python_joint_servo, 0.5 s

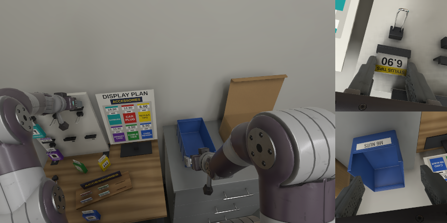R joints 0 -12 38 138 0 -22 0, 370 -188 1049, 61 0 -79, 0 100 0, 94. L joints 19 37 -8 96 -115 -16 104, 649 332 1166, 75 -1 -66, 0 100 -1, 50. Torso joints 772. Base. Camera 24 -11 1654, 73 -10 -68, -14 -99 0
right.servo_j([-0.002, -0.215, 0.667, 2.415, 0.000, -0.378, 0.001])
right.gripper.move(0.094)
left.servo_j([0.331, 0.645, -0.134, 1.682, -2.013, -0.281, 1.811])
left.gripper.move(0.050)
torso.move(0.772)
base.move(0.000, 0.000, 0.000)

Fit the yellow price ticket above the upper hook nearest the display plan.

right.servo_j([-0.002, -0.215, 0.666, 2.416, 0.001, -0.378, 0.000])
left.servo_j([0.341, 0.706, -0.183, 1.608, -2.331, -0.383, 2.082])
left.gripper.move(0.048)
